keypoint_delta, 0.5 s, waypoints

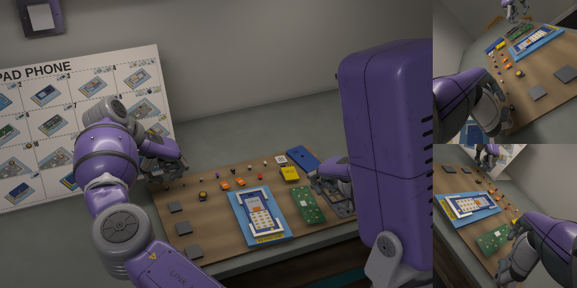R 241 716 685, 0 100 -1, -65 0 76, 26, tips 16 19 107, 16 75 108, 6 44 75, -10 40 66. L -111 734 766, 1 100 0, -94 1 -35, 4, tips 18 -33 106, 18 -61 108, 6 -44 74, -10 -40 66. Base. Camera 761, 0 63 78, 100 0 0

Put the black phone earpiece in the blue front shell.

R500500500497500503503500497t500500500i500500500m500500500r500500500 L499509501495499498504499502t500500500i500500500m500500500r500500499 B500500500
